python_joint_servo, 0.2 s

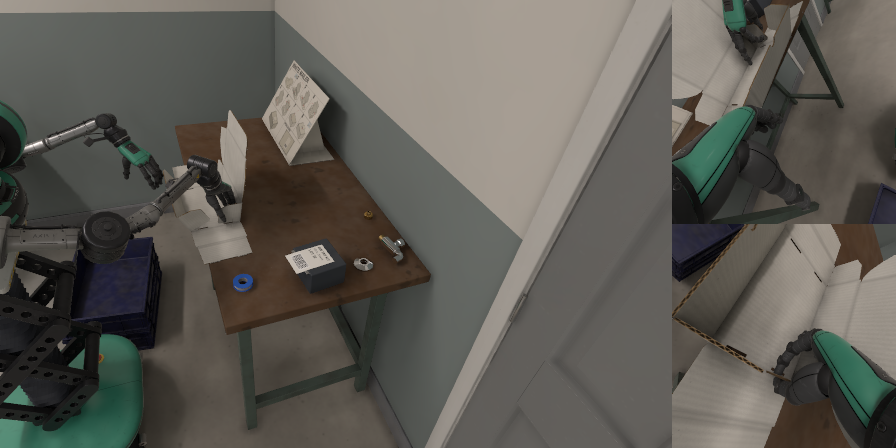R joints 75 1 -66 54 60 -72 -43, 600 59 913, 25 -34 -91, 12 94 -32, 39, tips 16 39 123, 23 51 119, 3 135 117, -14 120 116, -28 106 101. L joints -17 43 30 121 75 -81 -39, 361 356 896, 0 -1 -100, -73 68 0, 96, tips 15 15 122, 21 -108 123, 4 -108 124, -13 -108 121, -28 -106 101. Torso joints 276. Base. Camera 489 -1038 1771, 32 71 -63, 93 -35 8
right.servo_j([1.314, 0.009, -1.153, 0.936, 1.051, -1.264, -0.758])
right.gripper.move(0.039)
right.move_thumb(0.016, 0.039, 0.123)
right.move_index(0.023, 0.051, 0.119)
right.move_middle(0.003, 0.135, 0.117)
right.move_ring(-0.014, 0.120, 0.116)
right.move_little(-0.028, 0.106, 0.101)
left.servo_j([-0.301, 0.744, 0.524, 2.111, 1.315, -1.412, -0.675])
left.gripper.move(0.096)
left.move_thumb(0.015, 0.015, 0.122)
left.move_index(0.021, -0.108, 0.123)
left.move_middle(0.004, -0.108, 0.124)
left.move_ring(-0.013, -0.108, 0.121)
left.move_little(-0.028, -0.106, 0.101)
torso.move(0.276)
base.move(0.000, 0.000, 0.000)

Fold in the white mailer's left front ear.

right.servo_j([1.328, -0.040, -1.176, 0.849, 1.045, -1.281, -0.785])
right.gripper.move(0.024)
right.move_thumb(0.018, 0.054, 0.117)
right.move_index(0.020, 0.041, 0.114)
right.move_middle(0.009, 0.133, 0.119)
right.move_ring(-0.013, 0.120, 0.117)
right.move_little(-0.028, 0.107, 0.101)
left.servo_j([-0.284, 0.753, 0.508, 2.092, 1.315, -1.408, -0.677])
left.move_ring(-0.012, -0.108, 0.121)
